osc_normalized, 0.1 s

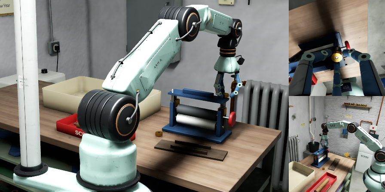R 641 -148 180, 0 0 -100, -81 -58 0, 34, tips 0 -24 146, 21 13 146, -22 13 146. Base. Camera -834 -469 638, 87 39 -30, 41 -91 0

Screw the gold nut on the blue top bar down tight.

[-0.002, 0.005, 0.001, -0.001, 0.000, 0.326, 0.51, 0.000, 0.000, 0.000, 0.000, 0.000, 0.000, -0.004, 0.000, 0.006, 0.000, 0.000, 0.000]
